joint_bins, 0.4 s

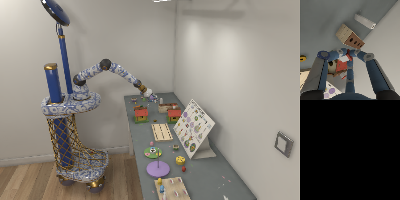R joints 39 55 35 89 -49 5 11, 733 -113 143, 68 11 -73, 72 12 69, 13, tips 0 -17 146, 5 3 146, -17 10 146. Torso joints 591. Base. Camera 280 -1993 953, 19 90 -39, 98 -21 -1

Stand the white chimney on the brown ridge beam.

136 119 109 151 151 77 155 0 128 128 128 128 128 128 128 128 128 128 128 128 128
